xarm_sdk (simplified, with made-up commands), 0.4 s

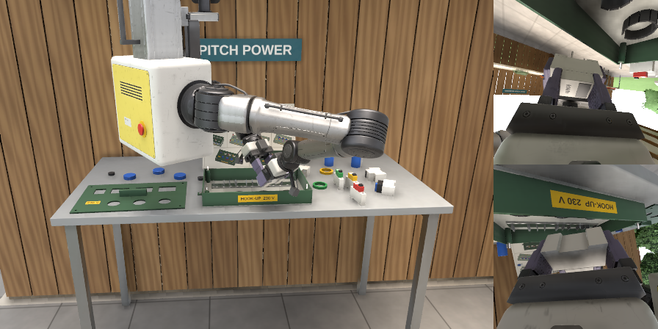R 338 -113 112, -1 71 -71, -100 0 1, 80. L 338 -86 136, 0 -70 -71, 100 1 -1, 45. Base. Camera -517 -1106 614, 57 75 -33, 80 -60 0
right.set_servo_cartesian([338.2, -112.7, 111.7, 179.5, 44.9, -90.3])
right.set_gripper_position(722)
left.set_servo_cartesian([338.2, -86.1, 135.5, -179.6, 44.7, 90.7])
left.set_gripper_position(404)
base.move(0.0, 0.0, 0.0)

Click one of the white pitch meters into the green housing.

right.set_servo_cartesian([339.1, -112.5, 111.7, 179.5, 44.9, -90.3])
right.set_gripper_position(849)
left.set_servo_cartesian([337.5, -86.3, 135.5, -179.5, 44.7, 90.7])
left.set_gripper_position(314)
